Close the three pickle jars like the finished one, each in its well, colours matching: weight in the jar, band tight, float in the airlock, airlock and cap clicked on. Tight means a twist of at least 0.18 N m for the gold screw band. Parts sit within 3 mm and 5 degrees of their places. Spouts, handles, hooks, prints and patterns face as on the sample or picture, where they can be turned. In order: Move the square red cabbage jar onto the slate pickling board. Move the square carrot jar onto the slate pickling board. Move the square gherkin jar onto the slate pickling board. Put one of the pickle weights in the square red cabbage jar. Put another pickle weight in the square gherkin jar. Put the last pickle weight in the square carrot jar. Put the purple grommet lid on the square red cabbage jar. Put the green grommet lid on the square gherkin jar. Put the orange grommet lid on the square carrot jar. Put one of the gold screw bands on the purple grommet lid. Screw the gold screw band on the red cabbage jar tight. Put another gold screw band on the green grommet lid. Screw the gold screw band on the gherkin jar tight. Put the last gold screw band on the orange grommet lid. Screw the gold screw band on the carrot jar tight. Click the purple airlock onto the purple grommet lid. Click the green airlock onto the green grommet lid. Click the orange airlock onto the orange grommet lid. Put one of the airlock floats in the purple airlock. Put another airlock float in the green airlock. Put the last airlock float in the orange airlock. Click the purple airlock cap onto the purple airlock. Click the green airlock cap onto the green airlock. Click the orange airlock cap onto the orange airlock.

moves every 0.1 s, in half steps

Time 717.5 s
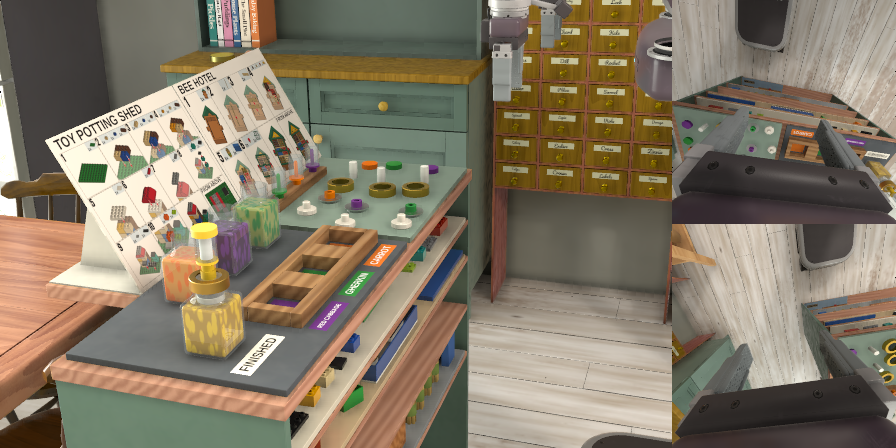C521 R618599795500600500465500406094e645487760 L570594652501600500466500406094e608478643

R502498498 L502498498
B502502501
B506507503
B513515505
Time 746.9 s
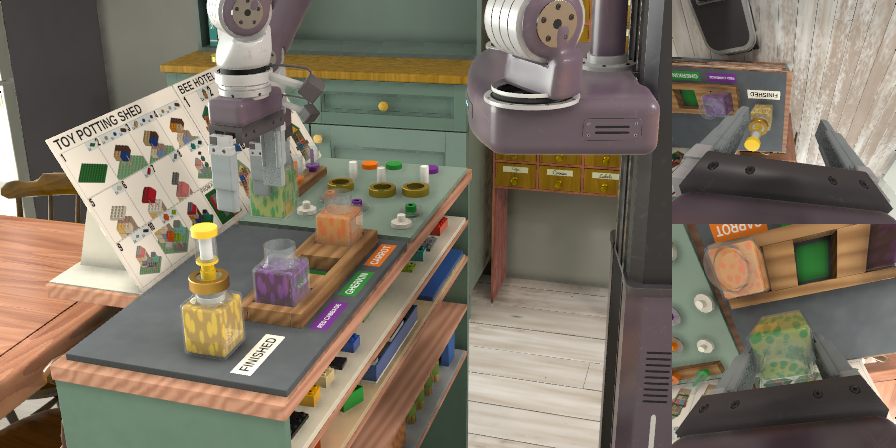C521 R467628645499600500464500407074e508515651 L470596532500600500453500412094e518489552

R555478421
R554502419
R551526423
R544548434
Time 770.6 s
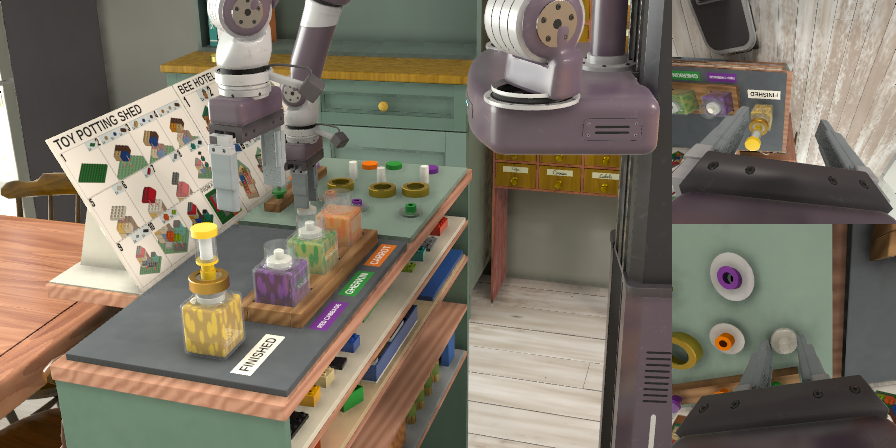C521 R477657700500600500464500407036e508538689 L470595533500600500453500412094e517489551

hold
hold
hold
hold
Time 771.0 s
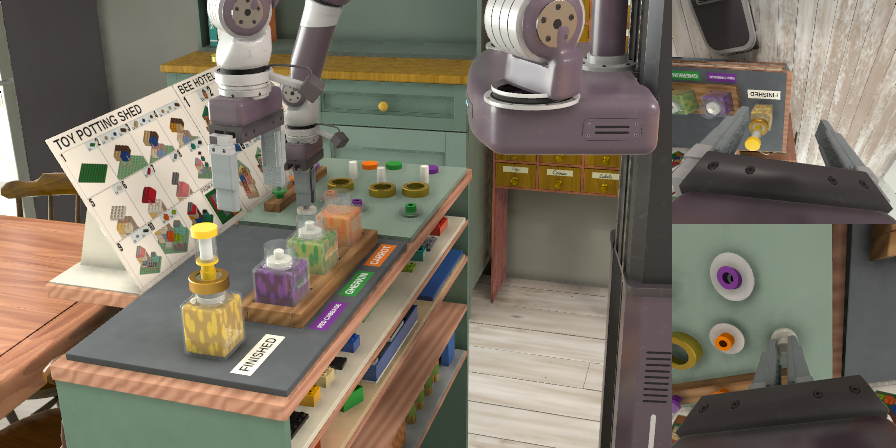C521 R477657700500600500464500407014e508538689 L470595533500600500453500412094e517489551

hold
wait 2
R502484502
R503466496
R510444470
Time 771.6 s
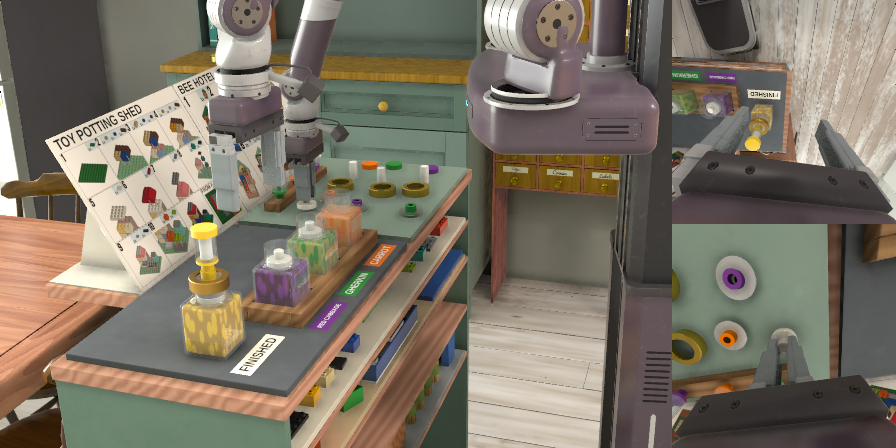C521 R477653700499600500464500407014e508535689 L470595533500600500453500412094e517489551

R519432441
R528428420e506422447 Le498504500
R533432409
R533438405
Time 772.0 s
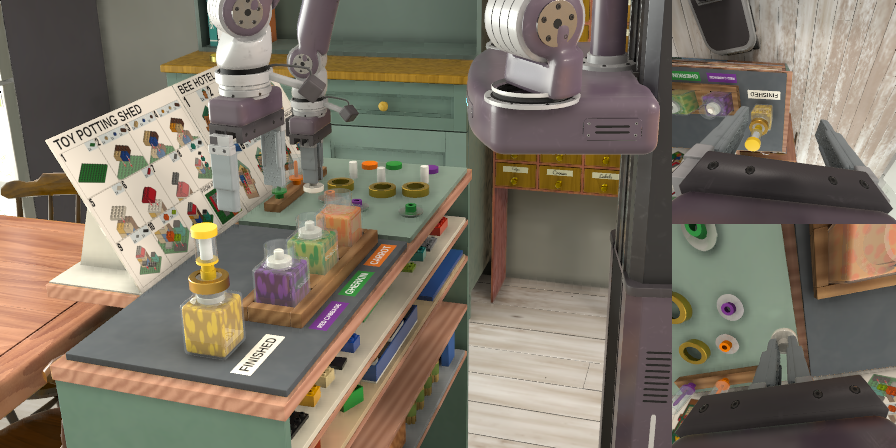C521 R483638683499600501464500407014e510519679 L470596532500600500453500412094e517489552

R533440405
R535440405
R534442403
R534456401
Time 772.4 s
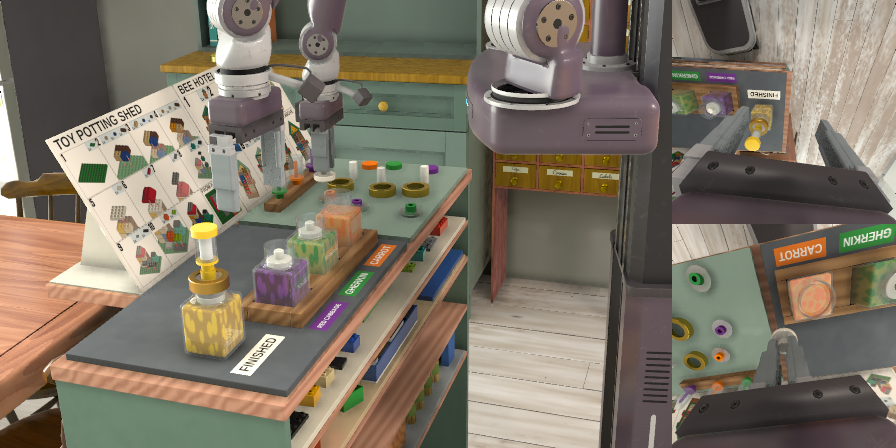C521 R488628666499600500464500407014e516506665 L470596532500600500453500412094e517490552

R532470403
R527492424
R518510451
R511514476
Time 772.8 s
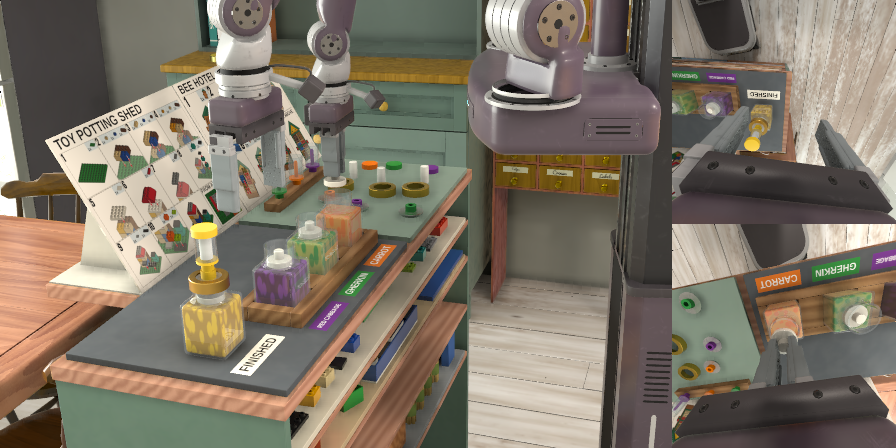C521 R493625649500600500464500407014e519503654 L470596532500600500453500412094e517490552

hold
hold
hold
hold
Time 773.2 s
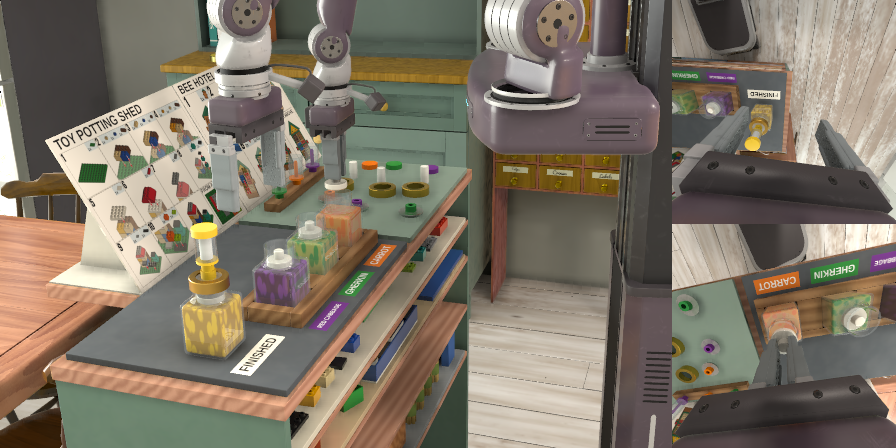C521 R493626648500600499464499407014e518504653 L470596532500600500453500412094e517490552

hold
hold
R502504504
R504512503
R504518503
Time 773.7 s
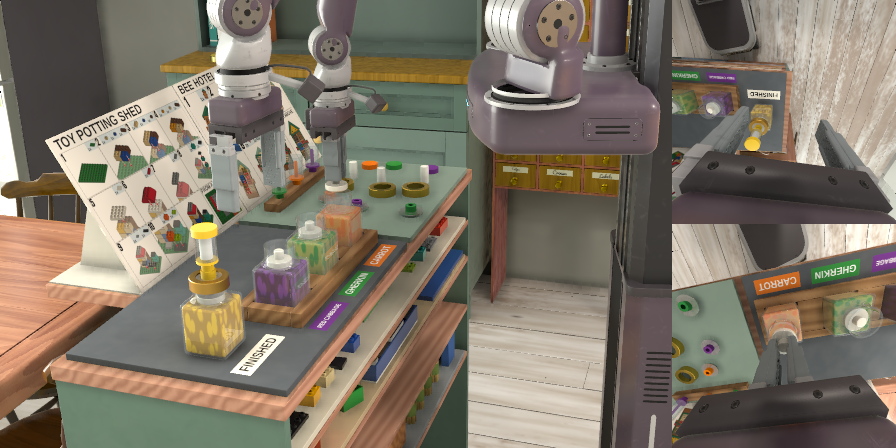C521 R494628649500600500464500407014e518505653 L470596532500600500453500412094e517490552

R502522502
R502524502
R504522501
R504512501
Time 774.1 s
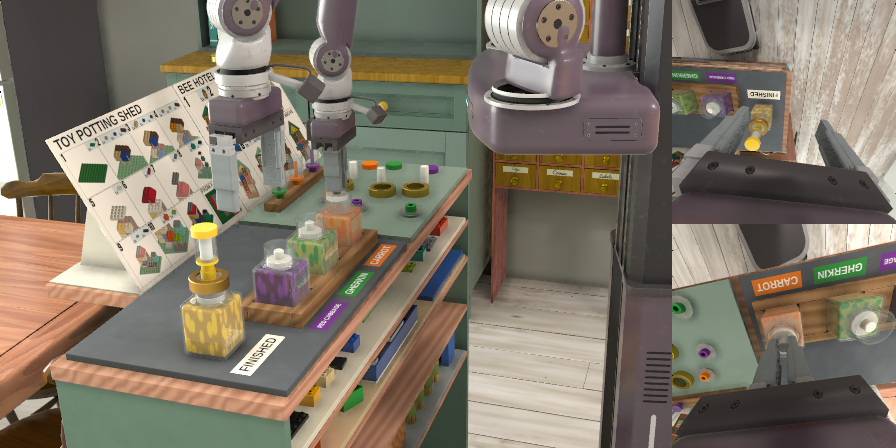C521 R494633649500600500464500407014e515509652 L470596532500600500453500412094e517490552

R502504502
hold
hold
R502498502500500500514
hold
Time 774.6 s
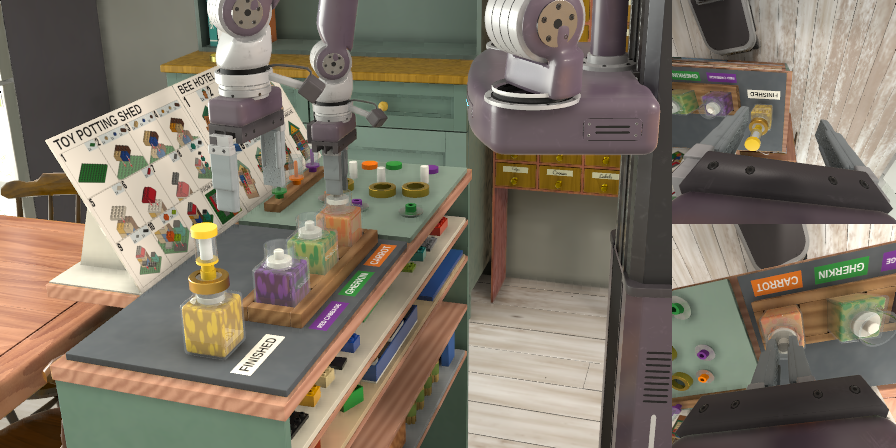C521 R494633649500600500464500407028e515510652 L470596532500600500453500412094e517490552

R502498502
hold
R502496502
R502484502
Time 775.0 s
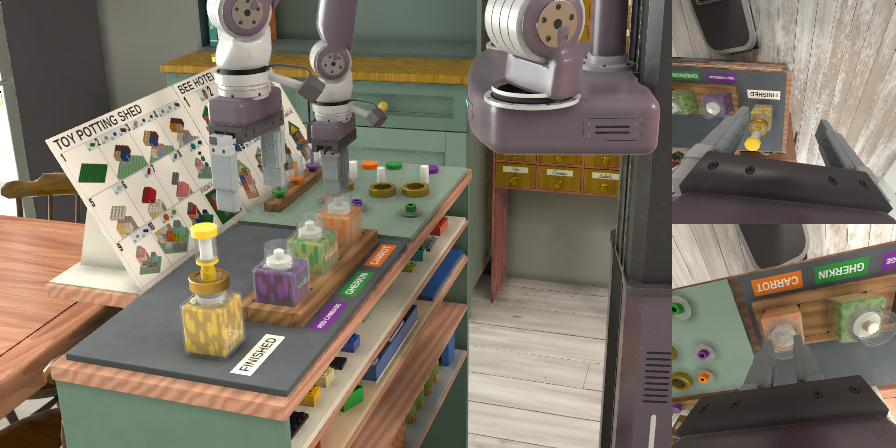C521 R494633649500600500464500407028e515510652 L470596532500600500453500412094e517490552

R503472508500500500514
R509474539
R515484575
R518506597
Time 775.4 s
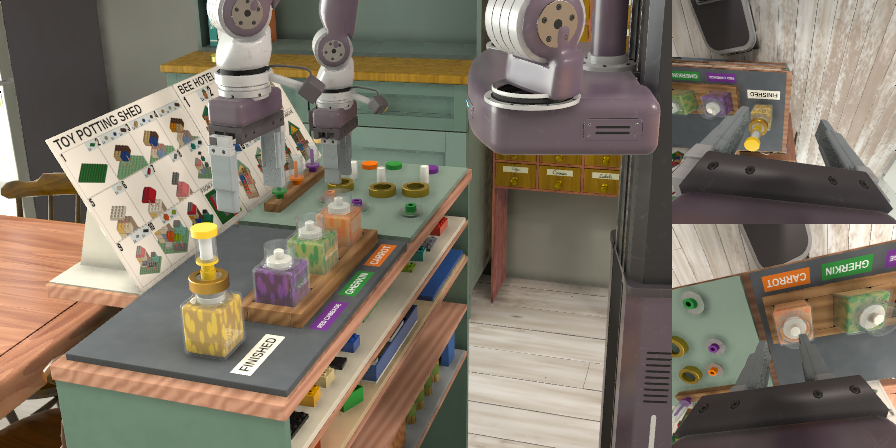C521 R495629656500600500464500407042e517505658 L470596532500600500453500412094e517490552

R517524603
R517536605
R517542603
R520546600
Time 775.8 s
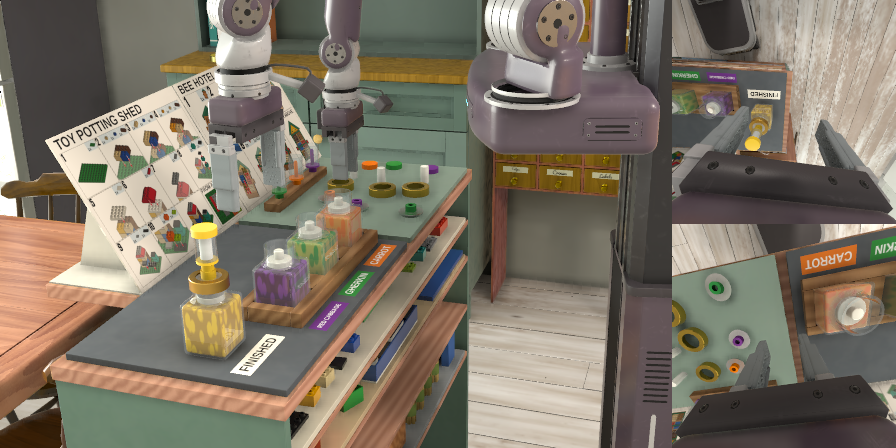C521 R498635677500600499464499407042e515511674 L470596533500600500453500412094e517490551

R518546600
R518548599
R517548591
R515546569
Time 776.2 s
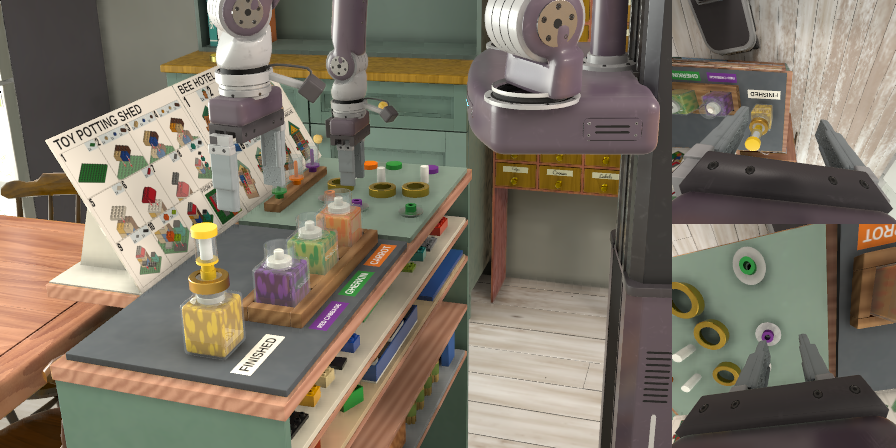C521 R501644694500600499464499407042e516520691 L470595533500600500453500412094e517490551

R510538545
R504522520
hold
hold
